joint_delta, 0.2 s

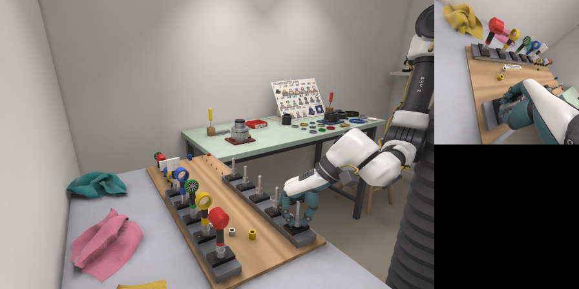R joints 13 2 88 -31 -84 64, 469 -333 63, 1 1 -100, 42 -91 0, 13, tips 16 32 124, 24 59 125, 6 62 125, -11 43 56, -22 42 51. Torso joints 442. Base. Camera 979 -102 459, -67 -66 -34, -69 72 -4

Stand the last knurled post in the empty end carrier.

R591478362437362763487t502515495i498491497m500494497r500500500l500500500 B500500500
